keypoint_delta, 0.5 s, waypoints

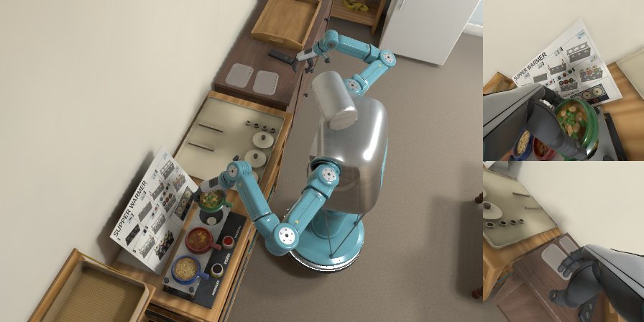R 341 1401 1514, 0 100 0, -98 0 17, 37, tips 15 21 124, 24 73 125, 7 73 125. L -79 1386 780, 0 100 0, 99 0 11, 92, tips 15 6 124, 22 -101 126, 4 -101 125. Base. Camera 1579, 2 82 57, 100 -3 0

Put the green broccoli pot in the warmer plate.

R500500500505500499496500501t500500500i500500500m500500500 L498535474484501501514500499t500470502i499518503m501514500
